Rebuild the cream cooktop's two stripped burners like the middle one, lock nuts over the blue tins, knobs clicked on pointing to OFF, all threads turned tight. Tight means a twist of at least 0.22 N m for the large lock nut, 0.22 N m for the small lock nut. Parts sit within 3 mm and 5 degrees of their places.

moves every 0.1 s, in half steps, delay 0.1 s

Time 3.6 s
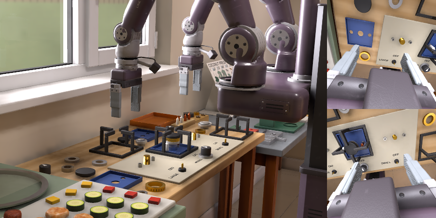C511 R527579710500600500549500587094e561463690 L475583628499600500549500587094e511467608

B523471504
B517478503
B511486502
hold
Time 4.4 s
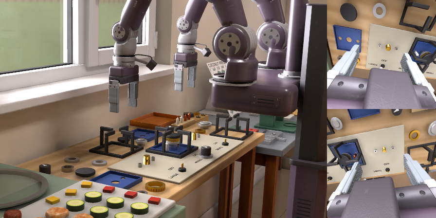C511 R524579724500600501548500588094e557463707 L472582641499600500548500588094e508467625

R501466504e498466501 L501464504e498466501
R501452502e500456500 L501452502e500456500
R503446497e506454498 L504446499e504454499
R503450497e504456499 L503450497e504456499
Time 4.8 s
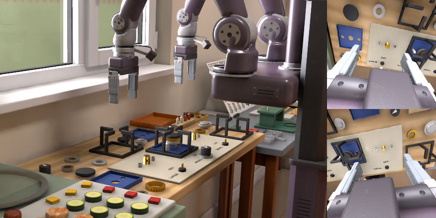C511 R524571724500600500548500588094e557457707 L472574642499600500548500588094e508461625

R502458499e498460501 L501458498e498460501
R500468500e493464504 L500468500e492466502
R500482500e489476505 L500480500e491476505
R502494499 L502494499
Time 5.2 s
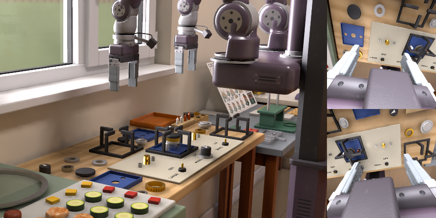C511 R524563724500600501548500588094e557448707 L472566641499600500548500588094e508452625

hold
hold
hold
L508526483500500500460
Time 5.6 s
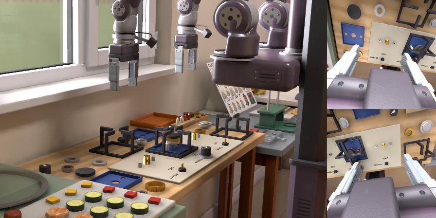C511 R524563724500600500548500588094e557446708 L472566641499600500548500588094e508451626

L514556467500500500460
L518576453500500500460
L519584449500500500460
L521586448500500500465
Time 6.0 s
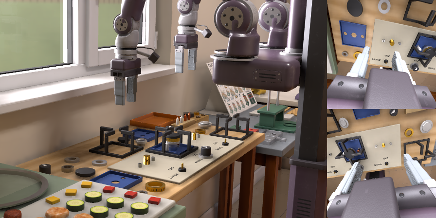C511 R524563724500600500548500588094e557446708 L475579634500600500548500588037e502456625

L523586448
L523588448
L521588448
L521586448e454580469
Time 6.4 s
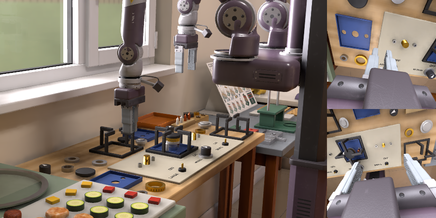C511 R524563724500600500548500588094e557446708 L479599623500600500548500588017e491471621

L521584448e455582465
L519576455e461576465
L515560465
L509532479
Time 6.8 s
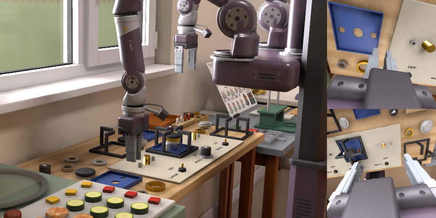C511 R524563724500600500548500588094e557446708 L482616613501600500548499588017e482488613

L506510492
hold
hold
L501498502
